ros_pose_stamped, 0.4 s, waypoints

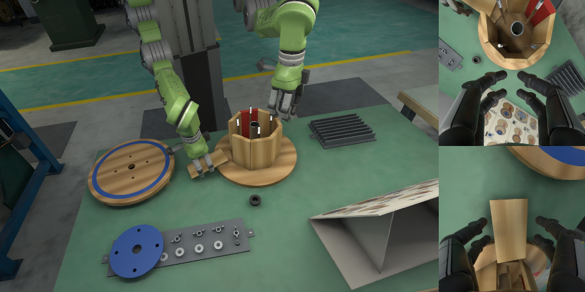R 463 -194 41, -16 13 -98, -99 2 17, 81, tips 18 -49 147, 18 48 147, -18 48 146, -18 -48 147. L 589 40 240, 0 -1 -100, -48 88 0, 16, tips 18 16 146, 18 -16 147, -18 -16 146, -18 17 147. Base. Camera 1041 -330 660, -68 25 -68, 42 90 -9
right_pose: {position: {x: 0.4629, y: -0.1940, z: 0.0405}, orientation: {x: 0.693, y: -0.713, z: -0.102, w: 0.014}}
right_gripper: {position: 0.0815}
right_thumb: {thumb_x: 0.0182, thumb_y: -0.0490, thumb_z: 0.1466}
right_index: {index_x: 0.0184, index_y: 0.0484, index_z: 0.1467}
right_middle: {middle_x: -0.0184, middle_y: 0.0484, middle_z: 0.1463}
right_ring: {ring_x: -0.0184, ring_y: -0.0484, ring_z: 0.1469}
left_pose: {position: {x: 0.5887, y: 0.0396, z: 0.2404}, orientation: {x: 0.247, y: -0.969, z: 0.002, w: 0.003}}
left_gripper: {position: 0.0164}
left_thumb: {thumb_x: 0.0184, thumb_y: 0.0163, thumb_z: 0.1463}
left_index: {index_x: 0.0184, index_y: -0.0162, index_z: 0.1467}
left_middle: {middle_x: -0.0184, middle_y: -0.0164, middle_z: 0.1461}
left_ring: {ring_x: -0.0184, ring_y: 0.0167, ring_z: 0.1466}
base: {forward: 0.0000, left: 0.0000, turn_left: 0.000}

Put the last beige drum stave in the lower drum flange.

right_pose: {position: {x: 0.4629, y: -0.1940, z: 0.0245}, orientation: {x: 0.693, y: -0.713, z: -0.102, w: 0.010}}
right_gripper: {position: 0.0820}
right_thumb: {thumb_x: 0.0182, thumb_y: -0.0494, thumb_z: 0.1465}
right_index: {index_x: 0.0184, index_y: 0.0486, index_z: 0.1465}
right_middle: {middle_x: -0.0184, middle_y: 0.0487, middle_z: 0.1463}
right_ring: {ring_x: -0.0184, ring_y: -0.0487, ring_z: 0.1469}
left_pose: {position: {x: 0.5886, y: 0.0397, z: 0.2405}, orientation: {x: 0.246, y: -0.969, z: 0.001, w: 0.002}}
left_gripper: {position: 0.0168}
left_thumb: {thumb_x: 0.0184, thumb_y: 0.0159, thumb_z: 0.1461}
left_index: {index_x: 0.0184, index_y: -0.0156, index_z: 0.1463}
left_middle: {middle_x: -0.0184, middle_y: -0.0159, middle_z: 0.1461}
left_ring: {ring_x: -0.0184, ring_y: 0.0165, ring_z: 0.1464}
base: {forward: 0.0002, left: -0.0002, turn_left: 0.000}
